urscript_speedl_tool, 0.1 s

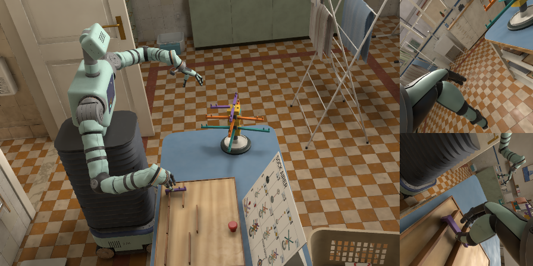R -247 1200 1178, 30 95 0, -1 0 100, 20, tips 13 23 104, 20 55 105, 5 56 105. L -157 1106 1873, 0 100 0, -100 0 -3, 81, tips 13 10 103, 18 -89 104, 3 -90 105. Base. Camera 1256, -6 61 79, 99 10 0

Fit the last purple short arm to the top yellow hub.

speedl(in_tool([0.016, 0.000, 0.042, 0.00, 0.00, 0.00]), a=5) # right
rq_move(216) # right
set_thumb([0.000, 0.020, 0.000]) # right
set_index([0.000, -0.020, 0.000]) # right
set_middle([0.000, -0.030, 0.000]) # right
speedl(in_tool([0.000, 0.000, 0.000, 0.00, 0.00, 0.00]), a=5) # left
rq_move(0) # left
set_thumb([0.000, 0.000, 0.000]) # left
set_index([0.000, 0.000, 0.000]) # left
set_middle([0.000, 0.000, 0.000]) # left
set_base([0.000, 0.000, 0.00])
